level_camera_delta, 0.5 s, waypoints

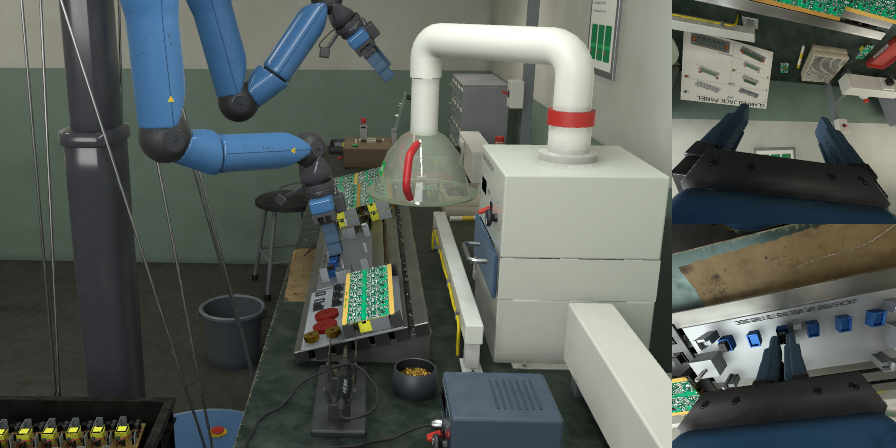R 0 530 1635, 25 97 -1, 4 0 100, 9. L 122 180 1979, 65 75 14, -2 -16 99, 94. Base. Camera 608, 0 28 96, 100 0 0

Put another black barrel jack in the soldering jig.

R500503500500500500515 L500500500 B500500500
